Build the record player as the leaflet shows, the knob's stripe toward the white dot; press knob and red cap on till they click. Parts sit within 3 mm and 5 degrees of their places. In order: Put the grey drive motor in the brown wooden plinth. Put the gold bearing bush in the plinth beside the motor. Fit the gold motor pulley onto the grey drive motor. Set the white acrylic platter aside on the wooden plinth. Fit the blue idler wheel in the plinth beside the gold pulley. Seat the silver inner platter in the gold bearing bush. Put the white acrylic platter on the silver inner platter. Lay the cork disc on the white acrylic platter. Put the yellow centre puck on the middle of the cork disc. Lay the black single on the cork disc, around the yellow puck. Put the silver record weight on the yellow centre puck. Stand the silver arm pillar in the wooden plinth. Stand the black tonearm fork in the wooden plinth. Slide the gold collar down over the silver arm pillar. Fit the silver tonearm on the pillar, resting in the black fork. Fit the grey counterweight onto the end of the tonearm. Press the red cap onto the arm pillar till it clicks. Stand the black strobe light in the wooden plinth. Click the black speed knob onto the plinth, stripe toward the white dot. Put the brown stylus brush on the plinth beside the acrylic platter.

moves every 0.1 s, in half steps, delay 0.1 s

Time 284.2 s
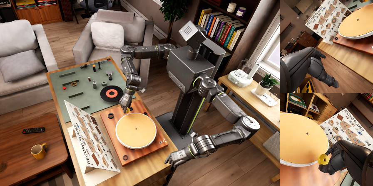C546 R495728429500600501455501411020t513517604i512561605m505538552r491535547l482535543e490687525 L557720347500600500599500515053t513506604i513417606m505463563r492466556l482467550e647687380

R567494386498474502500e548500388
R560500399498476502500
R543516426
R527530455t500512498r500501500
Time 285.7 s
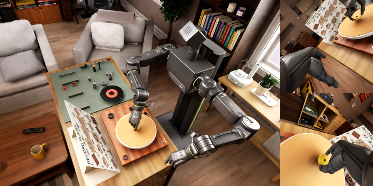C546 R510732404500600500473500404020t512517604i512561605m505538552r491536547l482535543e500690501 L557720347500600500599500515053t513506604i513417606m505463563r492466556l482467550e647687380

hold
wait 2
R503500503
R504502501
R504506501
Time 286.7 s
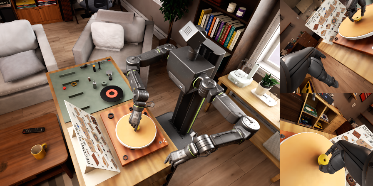C546 R510733404500600500473500404020t512517604i512561605m505538552r491536547l482535543e500690501 L557720348500600500599500515053t513506604i513417606m505463563r492466556l482467550e647687380

R501512504
R502510502
hold
hold
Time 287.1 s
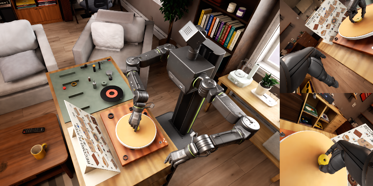C546 R510736404500600500473500404020t512517604i512561605m505538552r491536547l482535543e500692501 L557720348500600500599500515053t513506604i513417606m505463563r492466556l482467550e647687380

hold
Rt501507499i501493499
Rt500501500i500499500
Rt500499500i500501500
Rt500499500i500502500
Rt500498500i500502500
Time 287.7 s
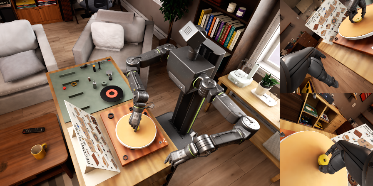C546 R510736404500600500473500404023t511515605i512562605m505538552r491536547l482535543e500692501 L557720348500600500599500515053t513506604i513417606m505463563r492466556l482467550e647687380

Rt500497500i500503500
Rt501494500i501507500m500499503r500500501l500499502
Rt501494500m500499505r500499503l500499503
Rt501494500i500507500m500500505r500497504l501498503
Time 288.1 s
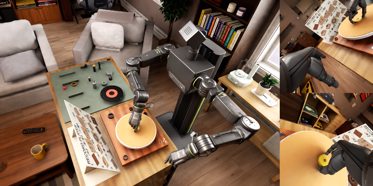C546 R510736404500600500473500404026t512513604i512565605m505538553r491536547l482535543e500692501 L557720348500600500599500515053t513506604i513417606m505463563r492466556l482467550e647687380

Rt501496500m500500505r500499505l501499504
R499490504t501498500i500503500m500500505l500500503 L498492508t500495500i500502500
R499468506t500501500m500499504r500501503 L492478519i500503500
R495446515498502500500t500504500i500498500r500500503l500500502 L477472538502498500500t500495500i500502500
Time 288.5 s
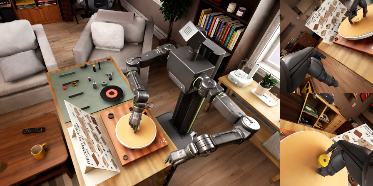C546 R510735404500600500473500404034t513507604i513571605m505537561r491534553l482533548e500692501 L557720348500600500599500515049t513503605i513419606m505463563r492466556l482467550e647687380

R483436537498508500500t500508500i500491500m500500499r500500501l501500501 L456482566504496501500t500496500i500499499
R471444565498514498500t500508500r500500499l501500500e468470558 L436498592503496503500t500496500i500497498
R454470594497522495500t500501500i500499500m500500499r500500499e456482584 L423512612505494503500i500496498
R443496614495528495500t500492500i500508500m500500501r500500501l500500501e453496606 L418518619505494503500t500499500i500493498m500500499r500500499e449508482
